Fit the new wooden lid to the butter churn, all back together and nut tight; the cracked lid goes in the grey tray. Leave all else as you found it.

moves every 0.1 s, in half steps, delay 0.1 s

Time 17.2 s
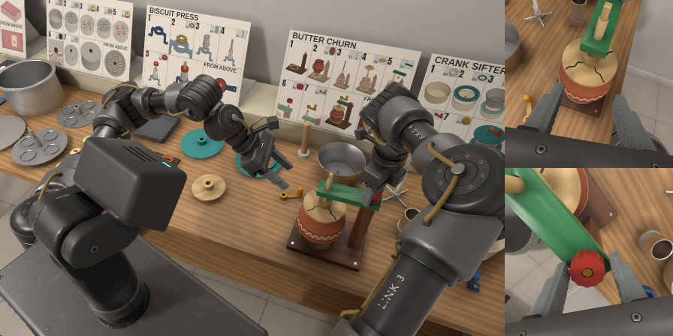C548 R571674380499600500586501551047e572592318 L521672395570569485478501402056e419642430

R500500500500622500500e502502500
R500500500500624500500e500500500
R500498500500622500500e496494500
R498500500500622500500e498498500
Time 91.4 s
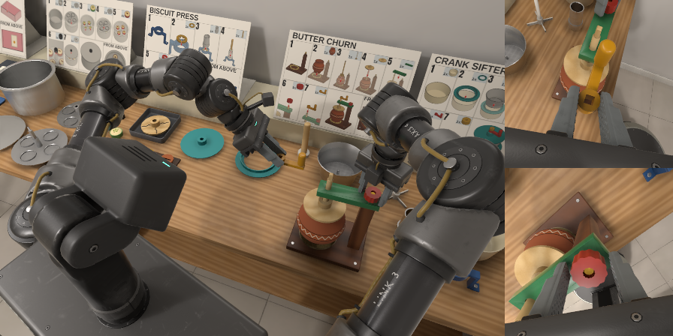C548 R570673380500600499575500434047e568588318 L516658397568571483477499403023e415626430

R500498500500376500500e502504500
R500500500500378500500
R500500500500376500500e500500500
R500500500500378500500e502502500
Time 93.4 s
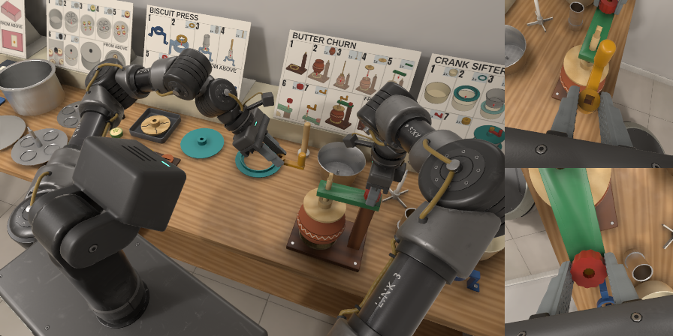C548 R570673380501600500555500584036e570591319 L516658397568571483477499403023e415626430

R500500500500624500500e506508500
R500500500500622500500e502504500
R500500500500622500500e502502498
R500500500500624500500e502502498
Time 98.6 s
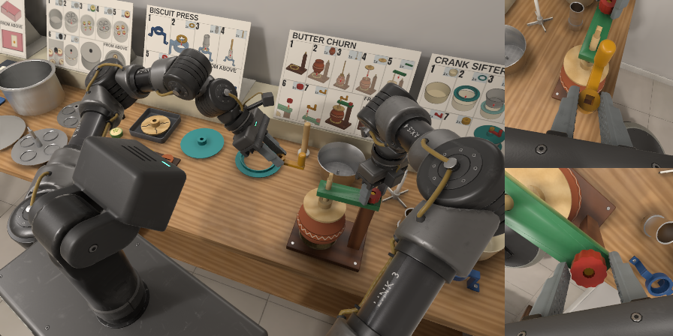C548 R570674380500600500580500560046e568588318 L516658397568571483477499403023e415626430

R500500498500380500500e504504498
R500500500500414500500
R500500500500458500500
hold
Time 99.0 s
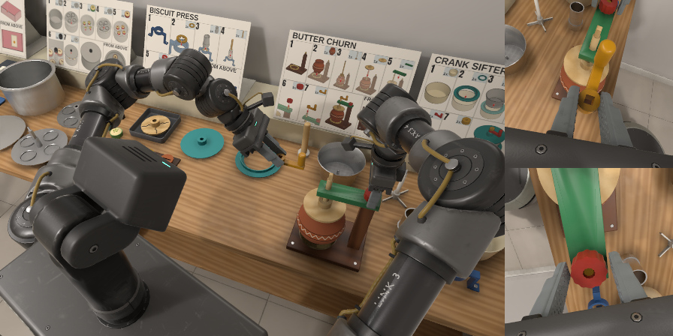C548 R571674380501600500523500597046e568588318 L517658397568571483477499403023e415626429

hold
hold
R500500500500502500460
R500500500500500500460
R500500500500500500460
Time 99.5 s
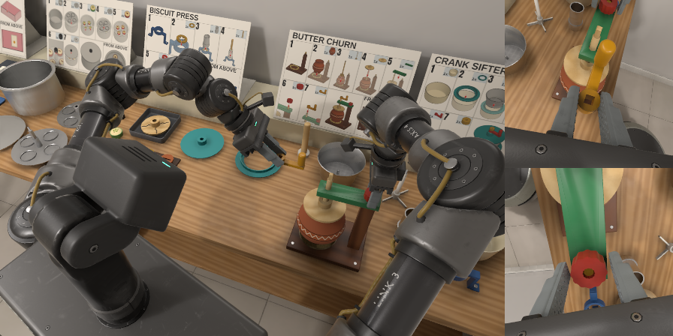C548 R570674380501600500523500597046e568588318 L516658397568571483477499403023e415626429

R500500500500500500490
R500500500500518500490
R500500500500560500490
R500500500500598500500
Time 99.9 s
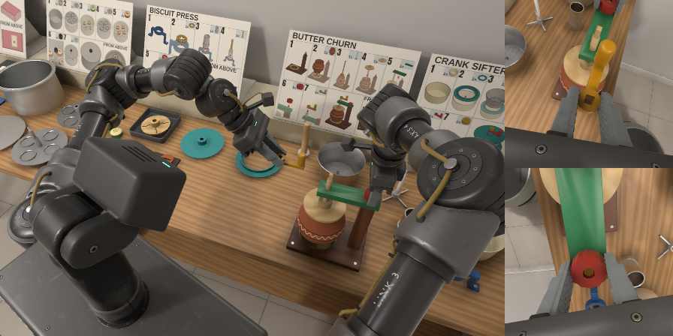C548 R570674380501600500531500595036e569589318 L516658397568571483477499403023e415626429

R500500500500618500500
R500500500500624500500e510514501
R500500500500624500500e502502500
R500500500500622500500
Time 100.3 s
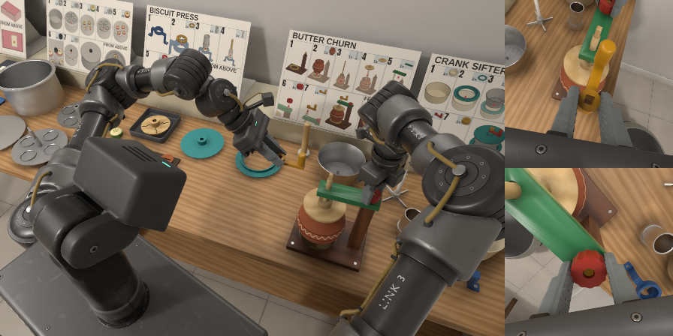C548 R570674380500600499589500545036e571592319 L516658397568571483477499403023e415626429

R500500500500624500500e502502500
R500500500500624500500e500498498
R500500500500622500500e500498498
R500500500500622500500e500500498
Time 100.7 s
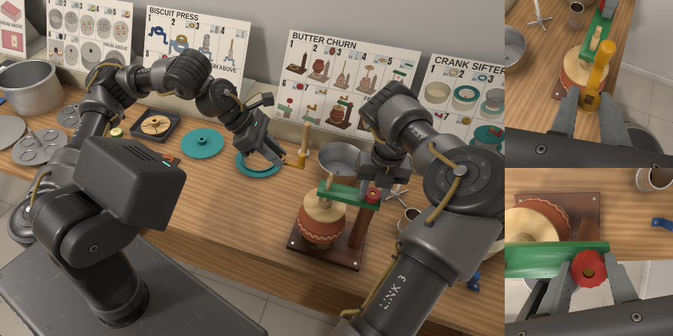C548 R570674380500600499593500463036e571592319 L516658397568571483477499403023e415626430

R500500500500622500500e502502498
R500500500500622500500e502500498
R500500500500622500500e502500498
R500500500500620500500e502502500
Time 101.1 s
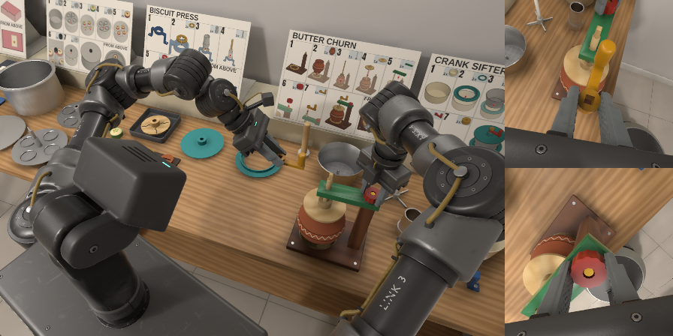C548 R570674380499600500544500410036e571593319 L516658397568571483477499403023e415626429

R500500500500620500500e502500500
R500500500500624500500e502500500
R500500500500624500500e500500500
R500500500500622500500e500500500
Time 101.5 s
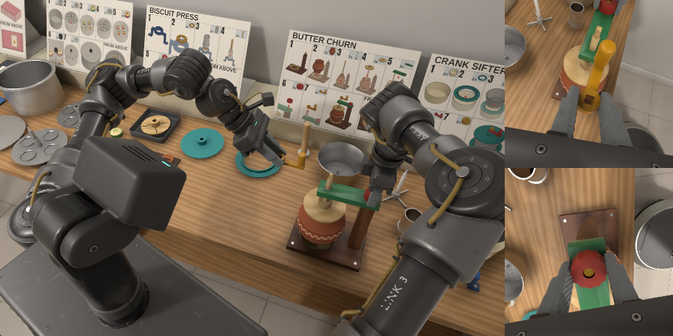C548 R570674380499600500464500407036e572593318 L516658397568571483477499403023e415626429

R500500500500624500500e502502500
R500500500500622500500e500498500
R500500500500622500500e496496500
R500500500500624500500e498498500
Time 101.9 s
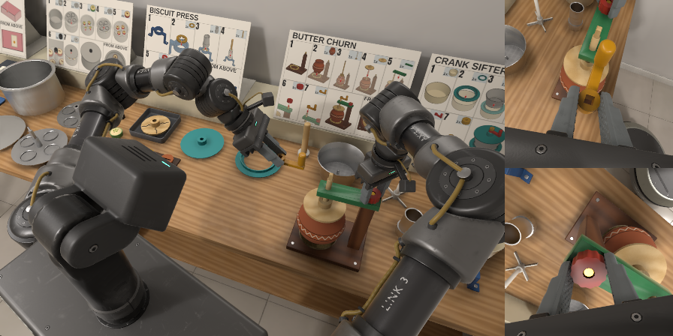C548 R570674380500600501407500464036e572593318 L516658397568571483477499403023e415626429

R500500500500622500500e500502500
R500500500500604500500e500502502
R500500500500564500500
hold
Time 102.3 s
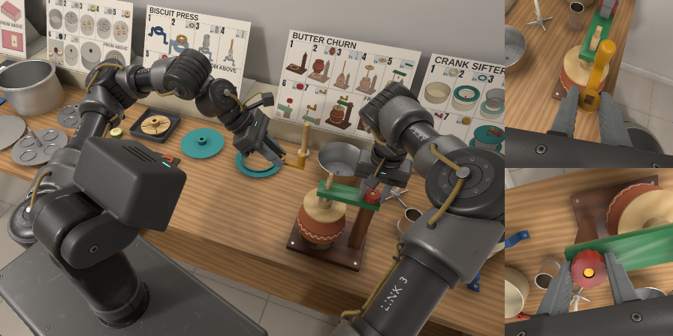C548 R570674380500600500409500542036e572593318 L516658397568571483477499403023e415626429

hold
hold
R500500500500500500510
hold
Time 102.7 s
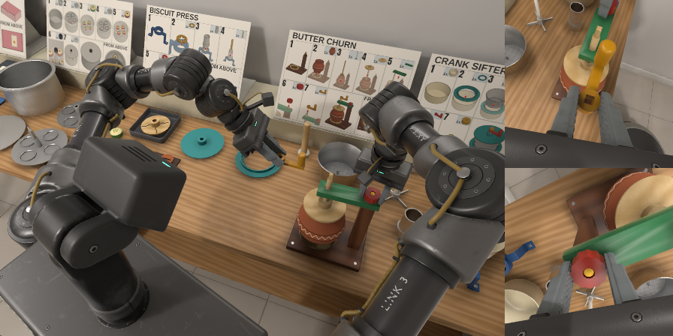C548 R570674380500600500414500551036e572593318 L516658397568571483477499403023e415626429

hold
hold
R500498498500482500500
R500498498500440500500
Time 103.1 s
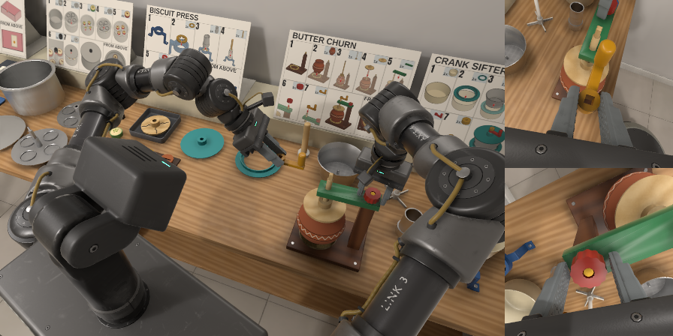C548 R570674380500600500412500548046e572593318 L516658397568571483477499403023e415626429

R500500500500402500500e486478497
R498500500500380500500
R500500500500378500500e488484499
R500500500500378500500e498498500
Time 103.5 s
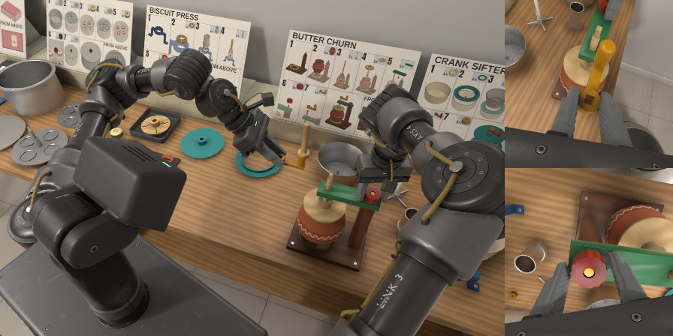C548 R570674380500600500403500477046e569589318 L516658397568571483477499403023e415626429

R500500500500378500500
R500500500500378500500e500500500
R500498498500378500500
R500498500500378500500e500502500
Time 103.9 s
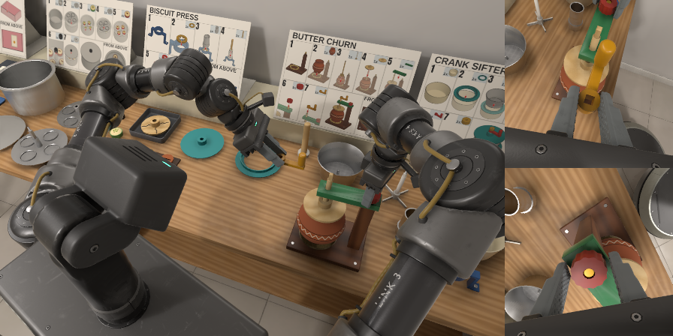C548 R570674380499600500443500418046e569589318 L517658397568571483477499403023e415626429

R500500500500378500500e502504502
R500500500500378500500
R500500500500378500500e498498500
R500500498500376500500e502504500
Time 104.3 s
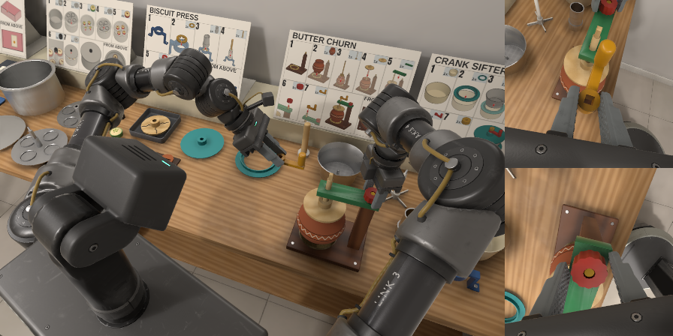C548 R571674380499600499532500405046e568588318 L517658397568571483477499403023e415626430

R500500500500376500500
R500500500502378500500e502500498
R500498500502380500500e504504500
R500500498500378500500
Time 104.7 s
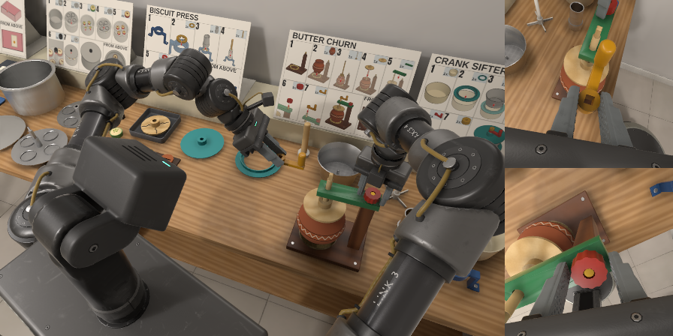C548 R570674380500600500587500451046e568588318 L516658397568571483477499403023e415626430

R500500500500378500500e498498500
R500500500500378500500e502502502
R500500500500376500500e502502500
R500500500500378500500e500500500
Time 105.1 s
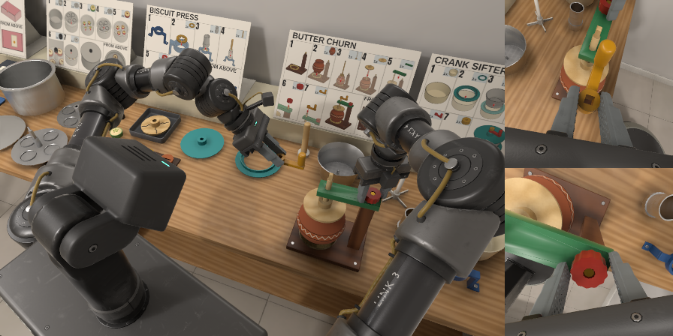C548 R570674380500600500595500532046e569589318 L516658397568571483477499403023e415626429

R500500498500378500500e502502500
R500498500500378500500e500500498
R500500500500396500500e502502500
R500500500500438500500
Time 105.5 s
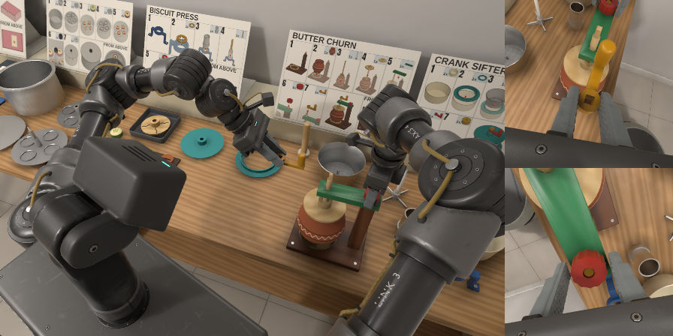C548 R571674380501600500540500592046e569589318 L516658397568571483477499403023e415626429

R500500500500476500500
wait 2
R500498500500502500460
R500498498500500500460
R500500498500500500460
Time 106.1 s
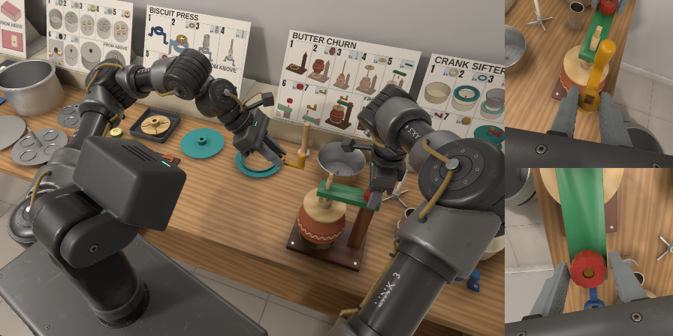C548 R571674380501600500523500597046e569589318 L516658397568571483477499403023e415626430

R500500500
hold
hold
R500500498500500500460
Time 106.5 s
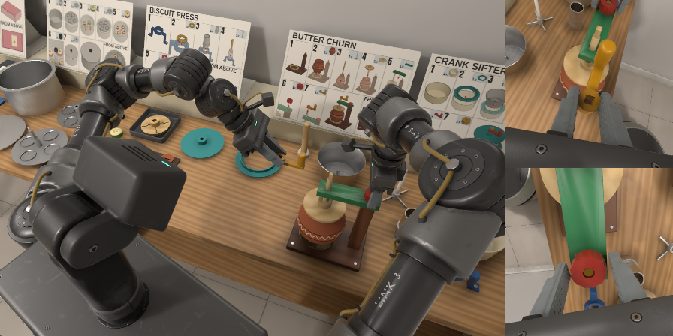C548 R571674380500600500523500597038e569589318 L516658397568571483477499403023e415626430

R500500500500500500490
R500500500500504500490
R500500500500538500490
R500500500500582500500
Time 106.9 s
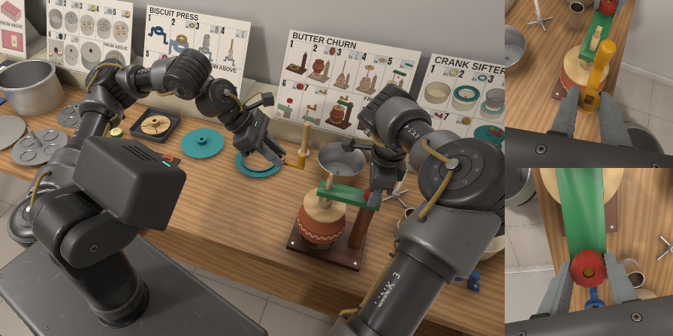C548 R571674380501600500524500597036e569589318 L516658397568571483477499403023e415626430

R500500500500612500500
R500500500500620500500e510518503
R500500500500622500500e506510502
R500500500500624500500e502502500
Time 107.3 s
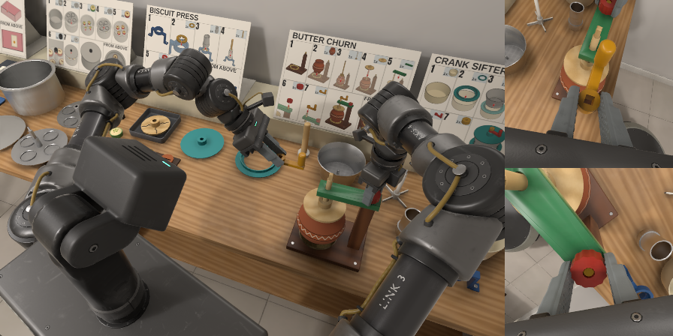C548 R571674380500600500584500554036e571593319 L516658397568571483477499403023e415626429

R500500500500622500500e500500500
R500500500500622500500e500500500
R500500500500624500500e498498498
R500500500500622500500e500498498
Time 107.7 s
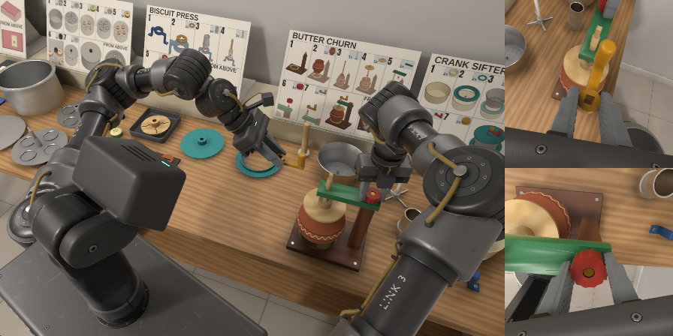C548 R570674380500600499599500484036e571593319 L516658397568571483477499403023e415626430

R500500500500620500500e500500500
R500500500500622500500e502500498
R500500500500622500500e504504498
R500500500500624500500e502500498
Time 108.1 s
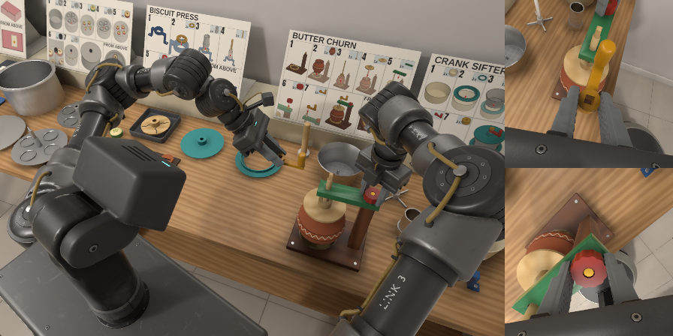C548 R570674380500600499545500411036e571593319 L516658397568571483477499403023e415626429

R500500500500624500500e502500498
R500500500500624500500e502500498
R500500500500622500500e502500498
R500500500500622500500e504504500
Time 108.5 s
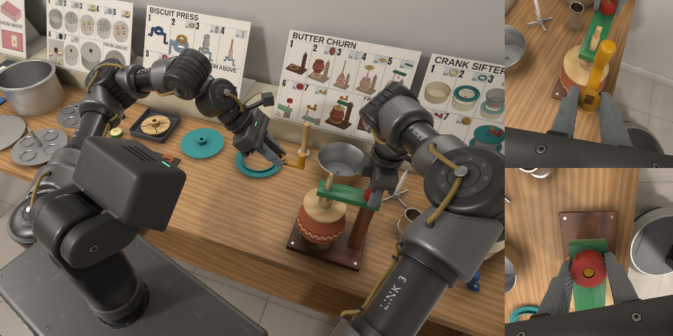C548 R570674380499600500473500404036e572593318 L516658397568571483477499403023e415626430

R500500500500622500500e502500498
R500500500500624500500e502502500
R500500500500624500500e500500500
R500500498500622500500e500498500
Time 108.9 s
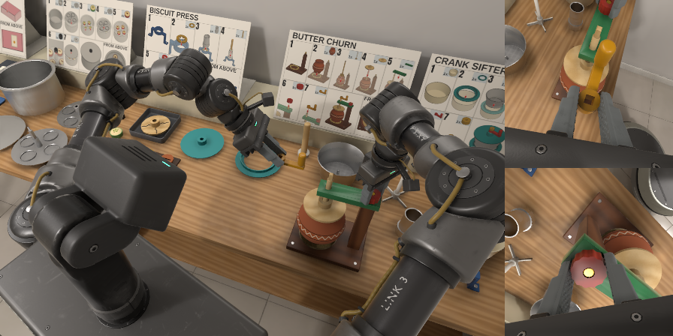C548 R570674380499600500411500455036e572593318 L516658397568571483477499403023e415626429

R500500498500622500500e500500502
R500500498500620500500e500500502
R500500498500584500500
R500500498500540500500
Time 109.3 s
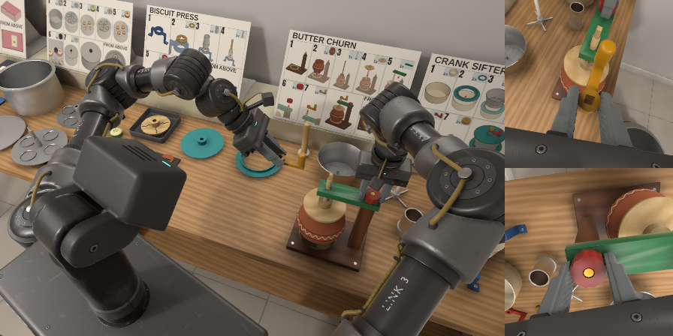C548 R570674380500600501407500536036e572593318 L516658397568571483477499403023e415626430

hold
hold
R500500500498500500511
hold
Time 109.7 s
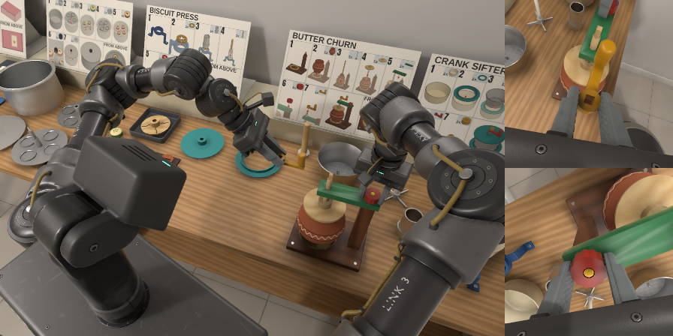C548 R570674380500600501414500551036e572593318 L516658397568571483477499403023e415626430

hold
hold
R500500498500496500500
R500500498502464500500e494486496
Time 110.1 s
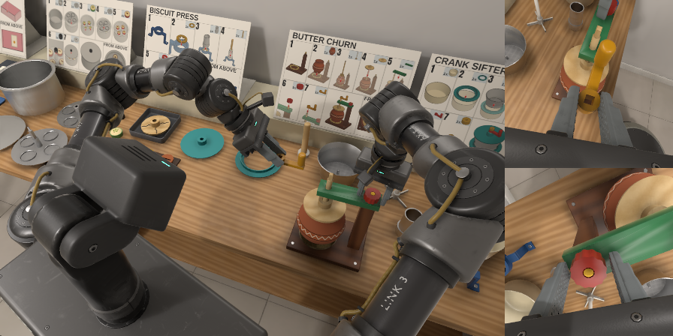C548 R570674380500600500414500551047e572593319 L516658397568571483477499403023e415626430

R500500500502420500500
R500500500500392500500
R498500500500384500500
R494498502500382500500
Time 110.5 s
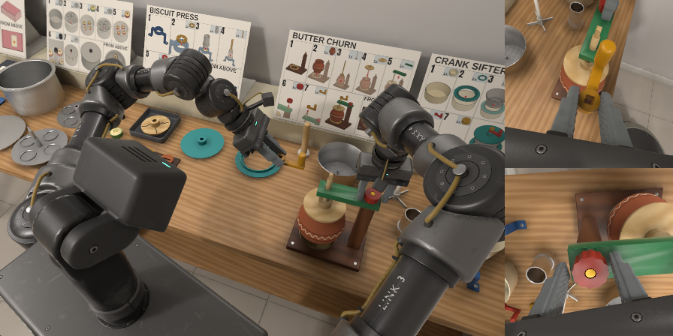C548 R571675380500600500400500510048e570591318 L517658397568571483477499403023e415626429

R490498503500380500500e496496500
R488498501500378500500e502504502
R488500497498378502500e504506502
R494500494498380502500e500502502
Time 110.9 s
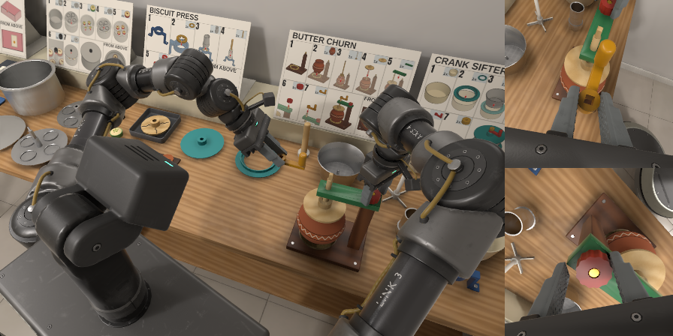C548 R571674381501600501424501435048e569589318 L517658397568571483477499403023e415626430

R500500496500382502500
R502500500500382500500e500500500
R500500500500380500500e502504502
R500498502500382500500
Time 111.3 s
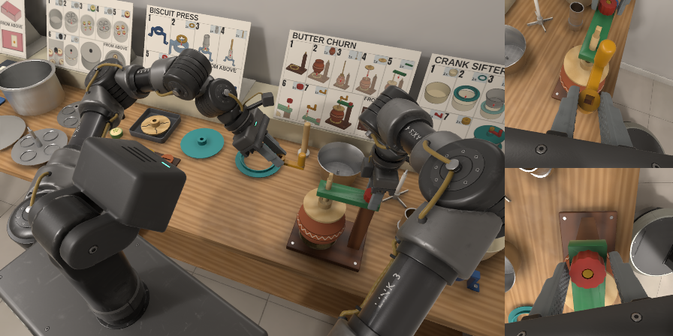C548 R570675380499600500495500400047e569589318 L516658397568571483477499403023e415626429

R502498506502380500500e498500502
R503500512504380500500e500502502
R500504504500380500500e502502500
R500500500500382500500e500500500
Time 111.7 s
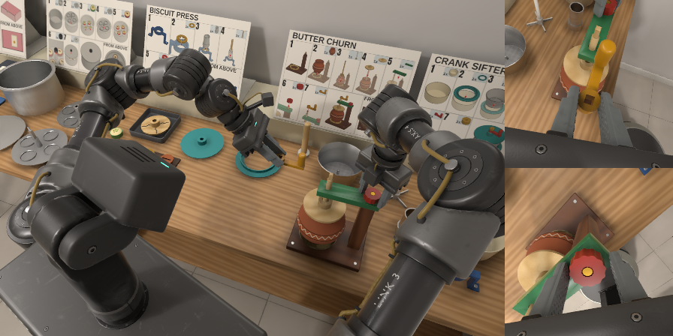C548 R570675380499600499576500435047e569589318 L516658397568571483477499403023e415626430

R500498496500382500500e500500500
R500500498502382500500e502500498
R500500500500382500500e502500498
R500500502500382500500
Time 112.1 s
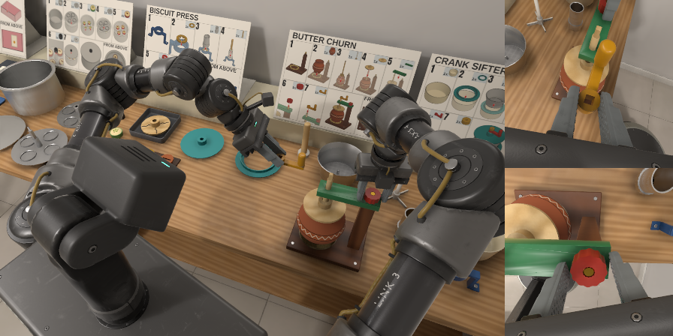C548 R570674380500600500600500500047e569589318 L516658397568571483477499403023e415626430

R500500502500382500500e498500500
R500500500500380500500e504506500
R500500500500382500500
R500500500500384500500e500498500
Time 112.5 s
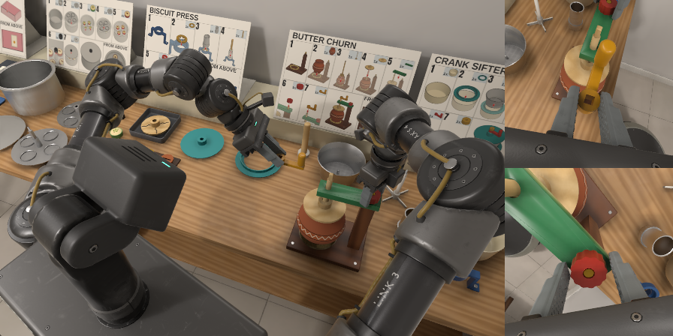C548 R570674380501600500561500579047e569589318 L516658397568571483477499403023e415626429

R500500500500386500500
R500498500500418500500
R500498498500460500500
R500500502500490500500
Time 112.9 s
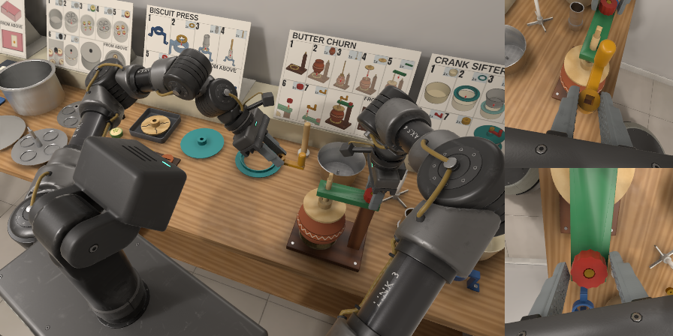C548 R570674380500600500504500600048e568588318 L516658397568571483477499403023e415626429

R500502502
hold
hold
R500500498500500500460
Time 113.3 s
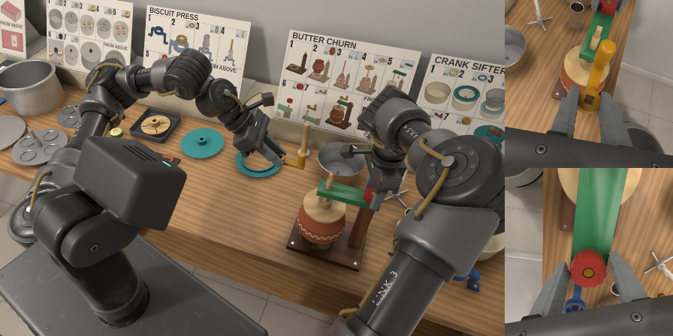C548 R571674380500600500499500600047e568587318 L516658397568571483477499403023e415626430

R500500500500500500460
R500500500500500500460
R500500500500500500460
R500500500500500500490
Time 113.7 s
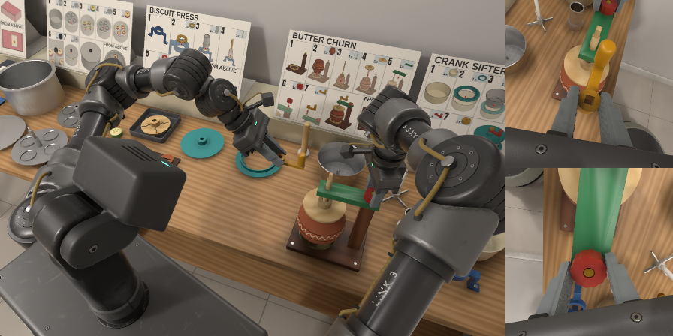C548 R571674380501600500499500600037e568587318 L516658397568571483477499403023e415626429

R500500500500500500490
R500500500500520500490
R500500500500562500500
R500500500500596500500
